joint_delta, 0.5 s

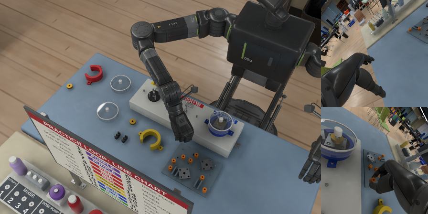R joints 96 49 -91 106 89 -49 -5, 514 -117 67, 0 0 -100, 49 87 0, 3, tips 15 34 124, 16 59 126, 6 44 66, -10 41 58, -21 40 53. L joints 84 82 -56 130 73 -79 47, 439 328 179, 0 0 -100, -100 0 0, 96, tips 15 12 123, 21 -106 124, 4 -106 125, -13 -107 122, -28 -104 102. Torso joints 167. Base. Camera 1130 148 1200, -50 -31 -81, -53 85 0

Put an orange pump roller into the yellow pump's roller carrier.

R539716531625612437391498t501509498i501492498m500501499r499501499l500500500 L499499499499499500500500 B500500500
